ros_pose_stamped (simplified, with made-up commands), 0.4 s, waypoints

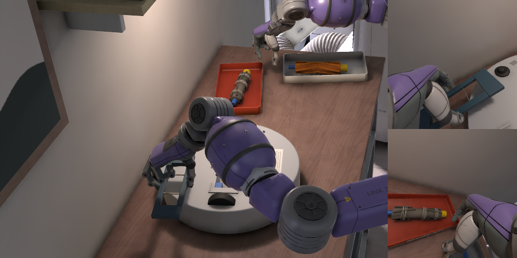R 623 -384 96, -2 2 -100, 86 -51 -3, 30, tips 15 15 125, 15 77 125, 6 44 74, -10 40 66. L 664 232 138, 0 0 -100, -98 -20 0, 54, tips 15 -12 125, 24 -81 125, 6 -81 125, -11 -43 56. Base. Camera 152 1186 1064, 34 -73 -59, -93 -35 -11
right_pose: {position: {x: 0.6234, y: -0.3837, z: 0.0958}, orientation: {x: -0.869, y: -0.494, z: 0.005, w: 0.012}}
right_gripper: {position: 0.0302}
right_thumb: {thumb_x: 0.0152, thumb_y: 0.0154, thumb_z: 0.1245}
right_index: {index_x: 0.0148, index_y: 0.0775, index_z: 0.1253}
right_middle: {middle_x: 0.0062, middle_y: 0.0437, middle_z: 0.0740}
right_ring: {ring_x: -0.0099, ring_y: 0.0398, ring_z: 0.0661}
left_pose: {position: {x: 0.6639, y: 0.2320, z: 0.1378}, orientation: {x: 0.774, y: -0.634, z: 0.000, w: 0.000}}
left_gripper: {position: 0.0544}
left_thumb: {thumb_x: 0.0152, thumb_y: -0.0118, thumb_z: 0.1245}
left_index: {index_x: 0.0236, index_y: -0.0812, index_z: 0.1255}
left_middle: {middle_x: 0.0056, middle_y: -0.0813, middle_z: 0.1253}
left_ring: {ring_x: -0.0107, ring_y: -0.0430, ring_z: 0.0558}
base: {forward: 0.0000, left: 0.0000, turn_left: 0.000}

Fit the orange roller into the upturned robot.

right_pose: {position: {x: 0.5464, y: -0.4412, z: 0.0926}, orientation: {x: -0.973, y: -0.232, z: 0.004, w: 0.017}}
right_gripper: {position: 0.0297}
right_thumb: {thumb_x: 0.0153, thumb_y: 0.0152, thumb_z: 0.1245}
right_index: {index_x: 0.0147, index_y: 0.0774, index_z: 0.1253}
right_middle: {middle_x: 0.0062, middle_y: 0.0435, middle_z: 0.0737}
right_ring: {ring_x: -0.0099, ring_y: 0.0398, ring_z: 0.0662}
left_pose: {position: {x: 0.6638, y: 0.2320, z: 0.1381}, orientation: {x: 0.774, y: -0.634, z: 0.000, w: 0.000}}
left_gripper: {position: 0.0398}
left_thumb: {thumb_x: 0.0181, thumb_y: -0.0510, thumb_z: 0.1143}
left_index: {index_x: 0.0218, index_y: -0.0606, index_z: 0.1214}
left_middle: {middle_x: 0.0051, middle_y: -0.0621, middle_z: 0.1202}
base: {forward: -0.0001, left: 0.0002, turn_left: 0.000}
